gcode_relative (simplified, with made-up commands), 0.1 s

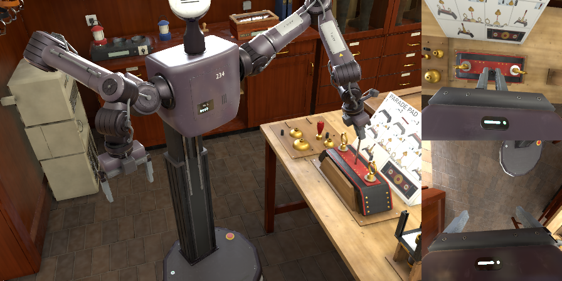R 284 -395 408, 0 0 -100, 0 100 0, 110. L 413 469 252, 14 33 -93, 92 -39 0, 15. Base. Camera 1049 -622 1061, -69 45 -57, 59 81 -7

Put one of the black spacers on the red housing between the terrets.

T2 G91 G1 X-0.1 Y-0.1 Z-0.8 A0.2 B-0.1 C0.0 S0.0
